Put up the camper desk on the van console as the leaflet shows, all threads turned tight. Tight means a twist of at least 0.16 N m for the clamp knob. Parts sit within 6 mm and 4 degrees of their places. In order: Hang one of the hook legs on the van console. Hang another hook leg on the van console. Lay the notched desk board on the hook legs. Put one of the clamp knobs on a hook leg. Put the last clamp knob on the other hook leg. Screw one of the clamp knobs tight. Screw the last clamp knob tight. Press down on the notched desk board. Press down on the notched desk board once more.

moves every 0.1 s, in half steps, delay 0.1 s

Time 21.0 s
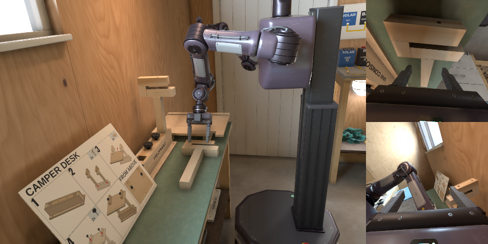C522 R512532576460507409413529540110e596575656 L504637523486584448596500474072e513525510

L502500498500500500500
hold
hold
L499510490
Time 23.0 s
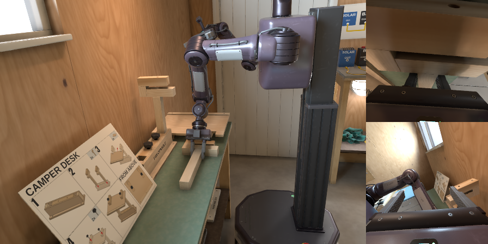C522 R512531576460507409413529540110e596575656 L502652514485583446596500473037e511535509

L502498498500500500490
L502498498500500500490
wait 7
L500498496
hold
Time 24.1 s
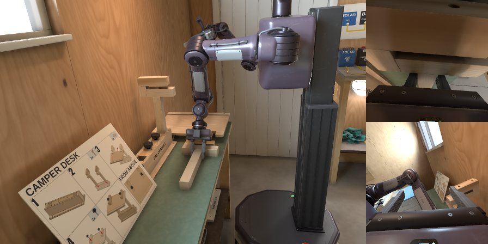C522 R512531576460507409413529540110e596575656 L502652514485583446596500473037e511535509

hold
L500494498
L499474494
L497452490502500500500
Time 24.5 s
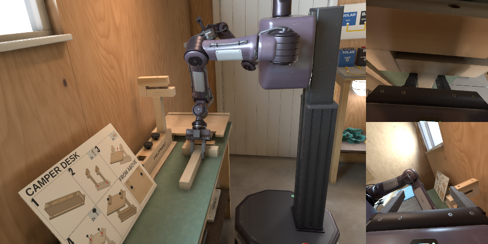C522 R512531576460507409413529540110e596575656 L502652514485583446596500473037e511535508

L491432483514500497500
L486420477527500492500
L484416475533498489500e498420363
L482416474535498489500e511442348
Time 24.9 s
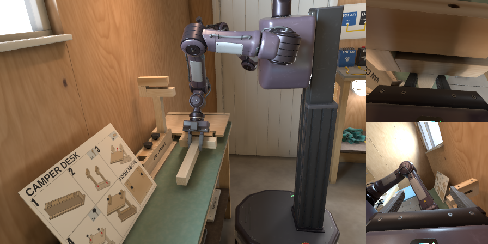C522 R512531577460507409413529540110e596575656 L500639511487589455596500473037e509520494

L480416478535500491500e526456356
L477416482533500491500e538474363
L477416484533500491500e547486376
L473416484533500491500e553486392
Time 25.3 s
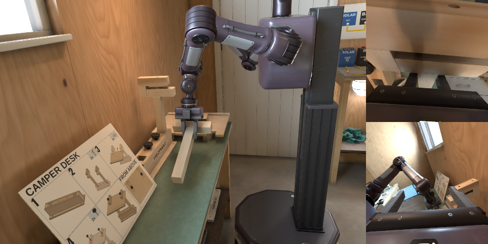C522 R512531576460507409413529540110e596575656 L495620506495598481596500473037e515510461

L471416485535500491500e554490414
L471418487533498489500
L467420489533498489500
L463422491533500491500
